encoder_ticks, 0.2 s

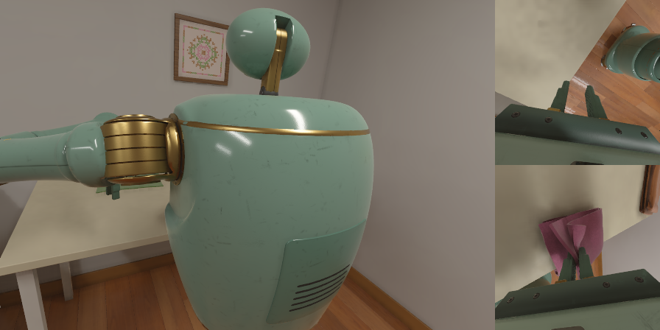R joints 84 -6 -125 62 117 -117 109, 475 -116 42, 6 -68 -73, 8 -72 69, 8. L joints 74 53 -70 107 117 -117 21, 460 266 185, 1 0 -100, -94 -34 -1, 31. Torso joints 359. Base. Camera -364 300 564, 80 -51 -31, -50 -86 11
3000,1984,628,2759,3376,717,3283,8,2893,2647,1247,3267,3382,714,2289,31,359,0,0,2048

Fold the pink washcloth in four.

3006,1988,625,2765,3381,711,3285,15,2893,2647,1246,3267,3382,714,2289,31,359,0,0,2048
